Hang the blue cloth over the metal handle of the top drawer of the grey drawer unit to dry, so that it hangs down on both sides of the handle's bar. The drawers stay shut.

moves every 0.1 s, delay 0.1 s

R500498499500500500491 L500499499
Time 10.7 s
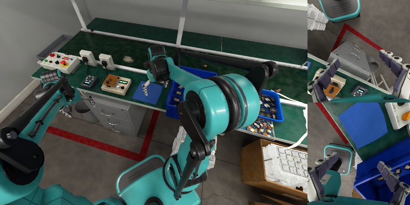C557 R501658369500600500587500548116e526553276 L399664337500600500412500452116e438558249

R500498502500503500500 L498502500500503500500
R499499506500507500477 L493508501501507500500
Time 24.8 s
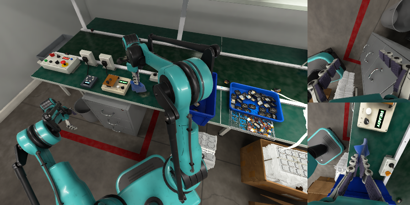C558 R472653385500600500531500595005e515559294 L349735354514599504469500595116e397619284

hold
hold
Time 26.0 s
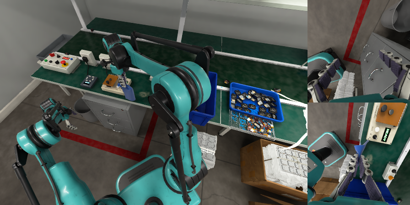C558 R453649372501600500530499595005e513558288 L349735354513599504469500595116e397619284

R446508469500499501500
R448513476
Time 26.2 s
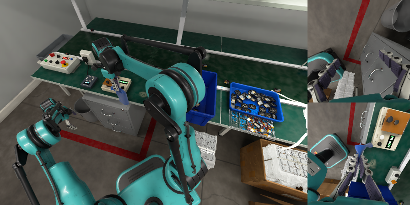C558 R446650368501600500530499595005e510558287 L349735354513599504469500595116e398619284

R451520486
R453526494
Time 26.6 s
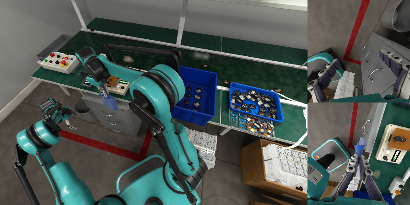C557 R426658362501600500529499596005e501562290 L349735354513599504469500595116e398618284

R460543518503500500500
R461546522
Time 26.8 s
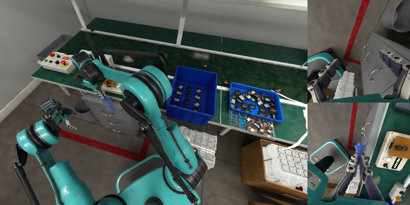C557 R419665364501600502529498596005e495566294 L349735354513599504469500595116e398618284

R463547523503500500500
R465547523504500500500
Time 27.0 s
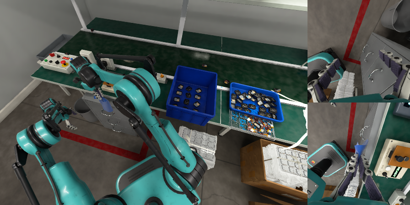C558 R412673368502600503529497596005e488572299 L349735354513599504469500595116e398618284

R470545522506500499500
R475544521507500499500
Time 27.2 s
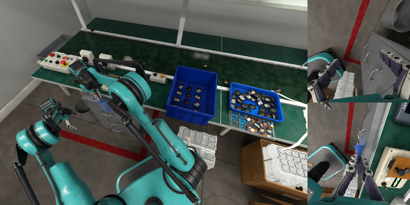C558 R406681372502600505529495595005e482580303 L349735354513599504469500595116e398618283

R481542520509499498500
R487539518511499497500
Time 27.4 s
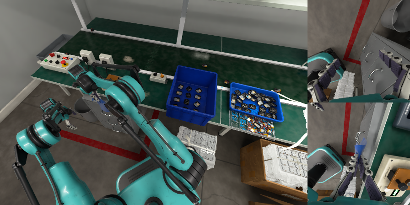C558 R402687375503600508529492595005e477587306 L349735354513599504469500595116e398618283

R493535516512500497500
R497530513512500497500
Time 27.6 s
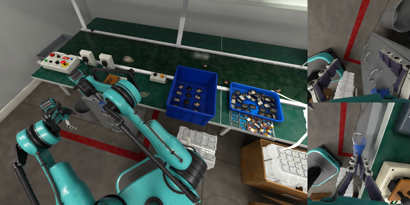C558 R399696379505599515528484595005e473592308 L349735354513599504469500595116e398618283

R500524511511500497500
R501519509509500498500
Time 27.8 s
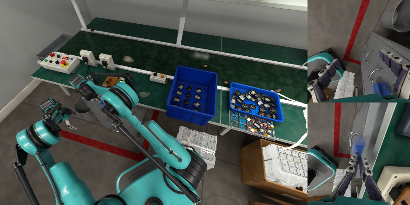C558 R399702381507597522528477593005e471596308 L349735354513599504469500595116e398618283

R502512506506500498500
hold
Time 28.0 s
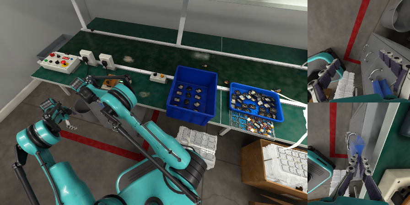C558 R399705383508596527528472592005e469598308 L349735354514599504469500595116e398618283

hold
R501498499501500500500
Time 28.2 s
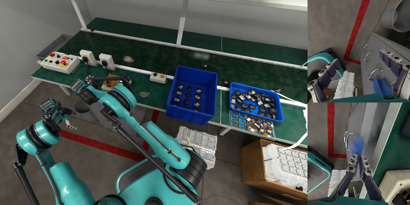C558 R399706383509596528528470591005e468599308 L349735354514599504469500595116e398618283

hold
hold
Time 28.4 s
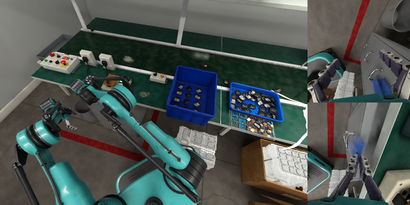C558 R399706383509595529528470591005e468599308 L349735354514599504469500595116e398618283

R501503500
R501509500
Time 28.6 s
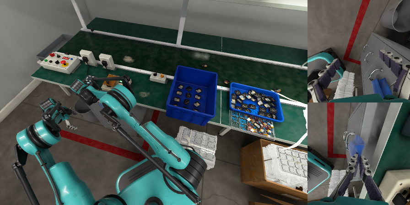C558 R399706383509595529528470591005e468599308 L349735354514599504469500595116e398618283

R502515500
R503519499
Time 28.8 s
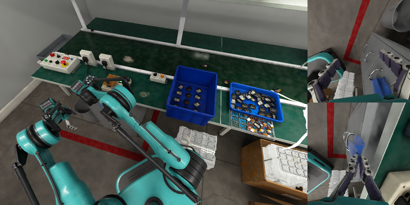C558 R399708383509595529528470591005e468600308 L349735354514599504469500595116e398618283

R504521498
R505522498
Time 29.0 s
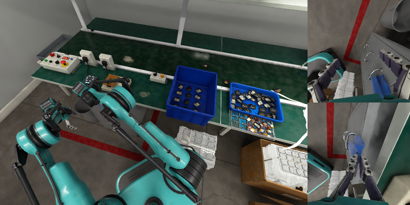C558 R399712383509595529528470591005e467602309 L349735354514599504469500595116e398618283

R505523497498500501500
R504524496497500501500
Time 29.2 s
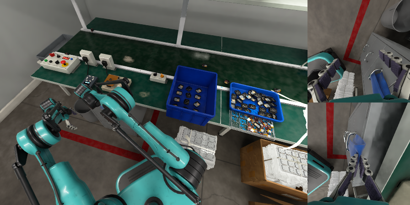C558 R400716383509595529528470591005e467604310 L349735354514599504469500595116e398618283

R501525495495500502500
R497527495495500502500
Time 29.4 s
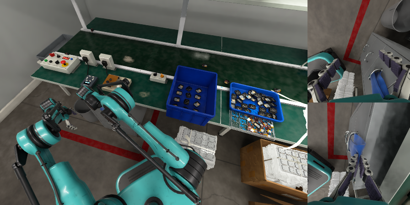C558 R400721382508596527528472592005e466606311 L349735354514599504469500595116e398618283

R494528495494500503500
R493529495494500503500
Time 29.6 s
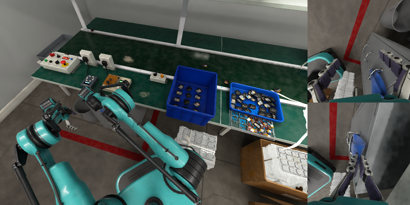C558 R400726381507597524528476593005e466609312 L349735354514599504469500595116e398618283

R493525496494500503500
R494520496495500503500
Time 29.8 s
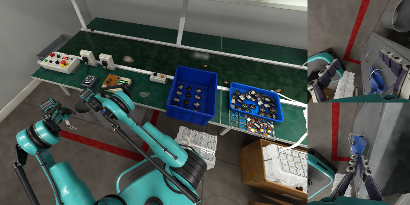C558 R398731380505598520529479594005e465614313 L349735354514599504469500595116e398618283

R496512497
hold
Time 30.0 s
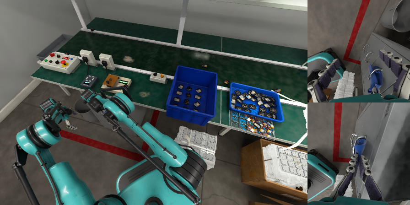C558 R397735380504598517529482594005e464618314 L349735354514599504469500595116e398618283

hold
hold
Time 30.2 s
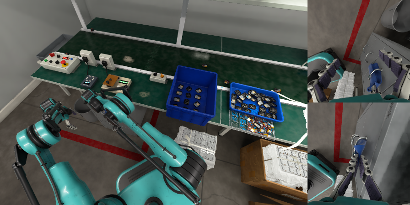C558 R397736379503599517529483594005e464619314 L349735354514599504469500595116e398618283

hold
hold
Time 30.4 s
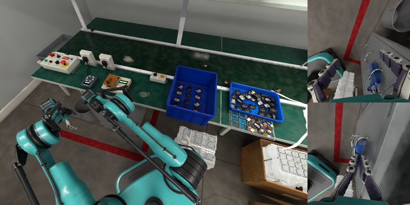C558 R397736379503599517529483594005e464619314 L349735354514599504469500595116e398618283

hold
R501498501
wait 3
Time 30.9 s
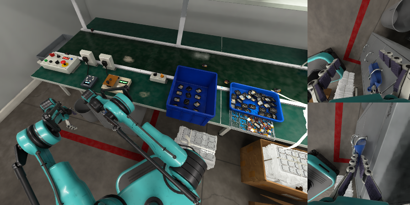C558 R397736380503599517529483594005e464619314 L349735354514599504469500595116e398618283

R499499493496499503500
R498501486492499505500
